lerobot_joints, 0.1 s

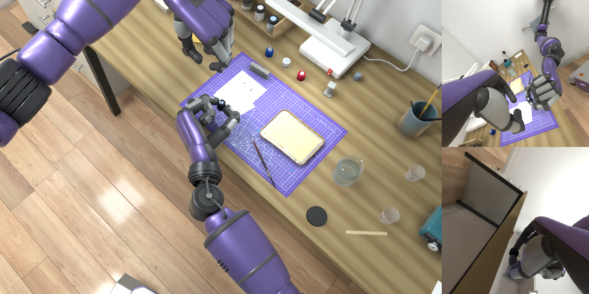R joints 43 10 -68 89 -41 -37 -8, 893 119 66, 99 -12 -6, 13 99 2, 9, tips 30 57 196, 30 105 197, 11 79 109, -17 75 98, -39 73 89. L joints 78 13 -37 40 85 -97 -76, 928 191 165, -4 -13 -99, 13 98 -13, 11, tips 29 -56 195, 30 -109 199, 11 -76 129, -17 -70 116, -38 -68 104. Torso joints 393. Camera 325 -159 1078, 39 19 -90, 46 -89 1
{"right_j1.pos": 43.4, "right_j2.pos": 10.1, "right_j3.pos": -68.5, "right_j4.pos": 89.3, "right_j5.pos": -41.0, "right_j6.pos": -37.3, "right_j7.pos": -7.9, "right_grip.pos": 5, "right_thumb_x.pos": 30.5, "right_thumb_y.pos": 56.7, "right_thumb_z.pos": 195.6, "right_index_x.pos": 30.5, "right_index_y.pos": 105.0, "right_index_z.pos": 197.4, "right_middle_x.pos": 11.3, "right_middle_y.pos": 79.0, "right_middle_z.pos": 109.3, "right_ring_x.pos": -17.5, "right_ring_y.pos": 75.2, "right_ring_z.pos": 98.0, "right_little_x.pos": -38.9, "right_little_y.pos": 73.3, "right_little_z.pos": 88.6, "left_j1.pos": 77.8, "left_j2.pos": 13.1, "left_j3.pos": -37.1, "left_j4.pos": 39.8, "left_j5.pos": 85.4, "left_j6.pos": -97.3, "left_j7.pos": -76.5, "left_grip.pos": 6, "left_thumb_x.pos": 29.0, "left_thumb_y.pos": -55.9, "left_thumb_z.pos": 195.5, "left_index_x.pos": 29.7, "left_index_y.pos": -109.4, "left_index_z.pos": 198.6, "left_middle_x.pos": 11.2, "left_middle_y.pos": -75.8, "left_middle_z.pos": 129.1, "left_ring_x.pos": -17.1, "left_ring_y.pos": -70.3, "left_ring_z.pos": 115.5, "left_little_x.pos": -37.5, "left_little_y.pos": -68.3, "left_little_z.pos": 104.1, "t1.pos": 393.4}

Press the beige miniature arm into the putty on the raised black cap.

{"right_j1.pos": 42.0, "right_j2.pos": 10.0, "right_j3.pos": -68.5, "right_j4.pos": 90.3, "right_j5.pos": -38.5, "right_j6.pos": -38.3, "right_j7.pos": -7.9, "right_grip.pos": 0, "right_thumb_x.pos": 30.5, "right_thumb_y.pos": 61.9, "right_thumb_z.pos": 194.7, "right_index_x.pos": 31.4, "right_index_y.pos": 99.1, "right_index_z.pos": 194.5, "right_middle_x.pos": 11.4, "right_middle_y.pos": 79.1, "right_middle_z.pos": 109.2, "right_ring_x.pos": -18.1, "right_ring_y.pos": 75.0, "right_ring_z.pos": 98.4, "right_little_x.pos": -38.1, "right_little_y.pos": 73.3, "right_little_z.pos": 88.7, "left_j1.pos": 77.8, "left_j2.pos": 13.1, "left_j3.pos": -37.1, "left_j4.pos": 39.7, "left_j5.pos": 85.4, "left_j6.pos": -97.3, "left_j7.pos": -76.5, "left_grip.pos": 6, "left_thumb_x.pos": 29.1, "left_thumb_y.pos": -56.0, "left_thumb_z.pos": 195.4, "left_index_x.pos": 29.5, "left_index_y.pos": -108.7, "left_index_z.pos": 198.3, "left_middle_x.pos": 11.1, "left_middle_y.pos": -76.2, "left_middle_z.pos": 129.6, "left_ring_x.pos": -17.2, "left_ring_y.pos": -70.3, "left_ring_z.pos": 115.1, "left_little_x.pos": -37.1, "left_little_y.pos": -68.5, "left_little_z.pos": 104.0, "t1.pos": 393.4}
